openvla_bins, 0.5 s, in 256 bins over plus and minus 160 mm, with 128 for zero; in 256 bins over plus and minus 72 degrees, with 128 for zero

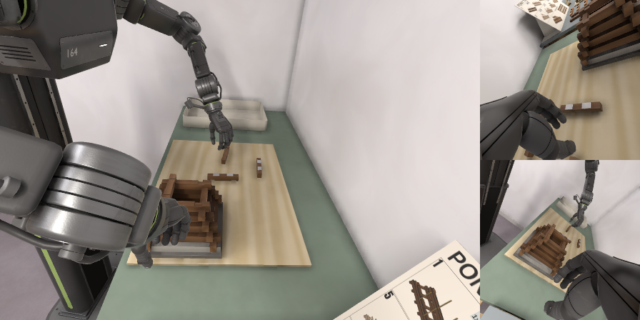R -124 128 377, -7 85 52, 13 -51 85, 28, tips 13 19 105, 18 60 106, 3 59 105, -11 60 102, -23 61 92. L -82 -56 935, -13 82 56, -67 -49 56, 27, tips 13 -20 105, 18 -59 106, 3 -59 105, -11 -59 102, -23 -61 92. Base. Camera 556, 8 -85 -52

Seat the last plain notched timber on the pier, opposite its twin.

128 128 128 128 128 128 86 128 128 128 128 128 128 128 128 128 128 128 128 128 128 128 142 128 192 130 86 97 83 128 128 128 128 128 128 128 128 128 128 128 128 128 128 128 128 128 128
